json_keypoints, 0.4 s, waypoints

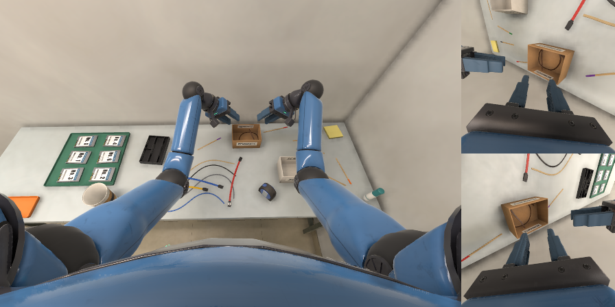R 645 -134 979, 12 62 -78, -13 79 60, 38. L 641 1 978, 16 -61 -77, 7 79 -61, 38. Base. Camera 99 1 1596, 51 1 -86, 2 -100 0
{"right": {"points": [631.2, -208.3, 1072.1, 649.0, -157.0, 961.2, 641.3, -111.4, 996.2]}, "left": {"points": [622.0, 74.9, 1071.2, 643.0, 24.3, 960.5, 638.7, -21.6, 995.9]}, "base": [0.0, 0.0, 0.000]}

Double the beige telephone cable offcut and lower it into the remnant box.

{"right": {"points": [581.8, -157.7, 1063.9, 586.0, -120.0, 946.4, 601.7, -72.9, 976.5]}, "left": {"points": [576.7, 142.8, 1063.6, 584.2, 106.0, 946.0, 601.5, 59.3, 976.1]}, "base": [-0.1, 0.0, 0.000]}
